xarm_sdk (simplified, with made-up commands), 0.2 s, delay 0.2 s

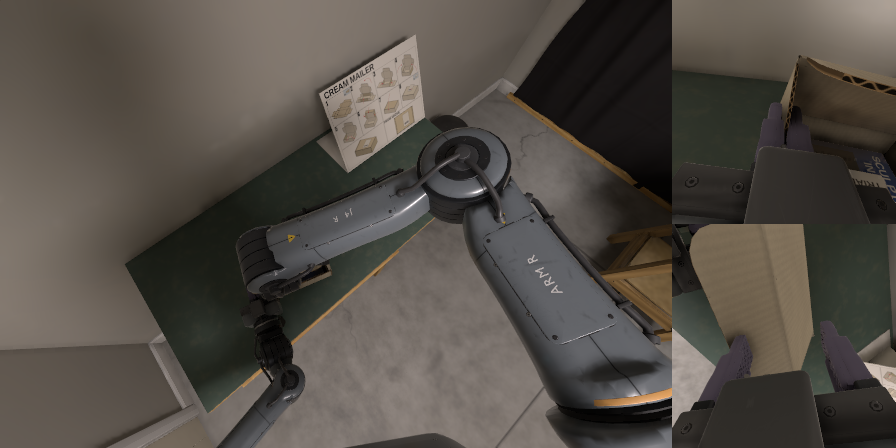R 401 101 225, 38 11 -92, 89 25 39, 70. L 393 207 122, 95 30 -6, 30 -95 4, 7. Base. Head -8 68. Camera 216 -8 885, 37 -5 -93, -14 -99 0
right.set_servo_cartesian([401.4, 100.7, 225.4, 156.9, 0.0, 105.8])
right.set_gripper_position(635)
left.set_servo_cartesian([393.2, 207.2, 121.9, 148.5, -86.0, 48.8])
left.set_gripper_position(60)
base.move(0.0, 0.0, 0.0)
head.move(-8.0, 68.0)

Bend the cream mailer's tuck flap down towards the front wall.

right.set_servo_cartesian([410.0, 103.2, 182.8, 159.9, 0.0, 105.4])
left.set_servo_cartesian([394.1, 206.0, 122.1, 150.5, -85.2, 46.9])
left.set_gripper_position(268)
base.move(0.1, -0.1, 0.0)
